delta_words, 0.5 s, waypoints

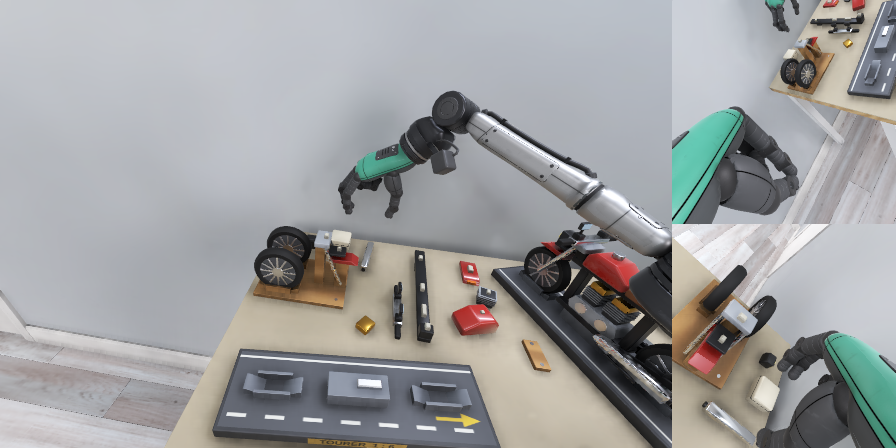R 85 279 494, 3 98 19, -98 -1 18, 61, tips 15 9 124, 23 86 125, 6 85 125, -10 40 66, -22 39 59. L -375 130 165, 0 100 -1, -65 0 -76, 0, tips 15 -39 124, 18 -51 125, 6 -44 68, -10 -41 61, -22 -41 55. Base. Camera 423, 4 54 84, 100 -7 0

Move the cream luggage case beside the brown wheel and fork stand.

R left 44 down 61 away 68 tipaway 9 cw 1 tipright 2 close 3t500501500i500498500m500499500r500500500l500500499 L right 0 tipaway 0t500498499i500503499m500501501r500500500l500500500 B500500501
